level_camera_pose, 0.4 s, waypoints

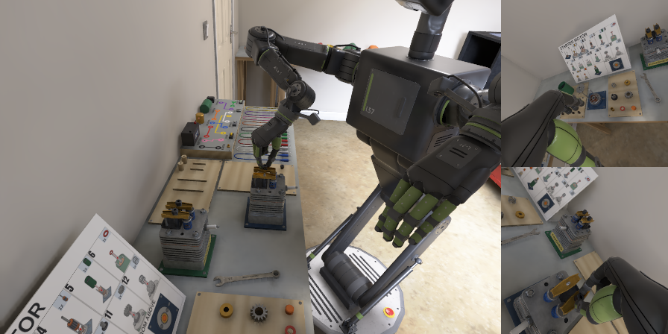R 54 475 717, -1 100 -1, -92 -2 -40, 2, tips 14 35 124, 16 59 126, 7 45 63, -10 42 56, -22 42 51. L 259 312 329, 0 100 0, 90 0 43, 96, tips 15 12 123, 21 -106 124, 4 -106 125, -13 -107 122, -28 -104 102. Base. Camera 652, 1 56 83, 100 -2 0
R513619429499600499408498460002t500500500i500500500m500500500r500500500l500500500 L565578332500600500590500543096t500500500i500500500m500500500r500500500l500500500 B500500500

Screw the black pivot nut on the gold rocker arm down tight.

R514619429498600500405498532000t503514496i502485494
